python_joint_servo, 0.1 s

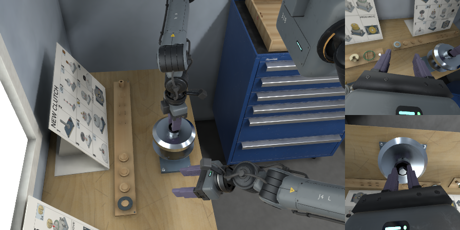R joints 79 5 -104 87 -75 -10 157, 415 22 156, 0 0 -100, -26 97 0, 26. L joints 58 84 -111 128 17 -23 -114, 424 287 214, 75 -33 -57, -41 -91 0, 60. Torso joints 649. Base. Camera 526 782 1073, -9 -65 -75, -99 10 3
right.servo_j([1.380, 0.094, -1.808, 1.522, -1.307, -0.175, 2.739])
right.gripper.move(0.026)
left.servo_j([1.020, 1.474, -1.943, 2.241, 0.288, -0.404, -1.998])
left.gripper.move(0.060)
torso.move(0.649)
base.move(0.000, 0.000, 0.000)

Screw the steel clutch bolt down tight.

right.servo_j([1.439, 0.079, -1.882, 1.540, -1.247, -0.121, 2.302])
left.servo_j([1.021, 1.475, -1.943, 2.242, 0.286, -0.404, -1.997])
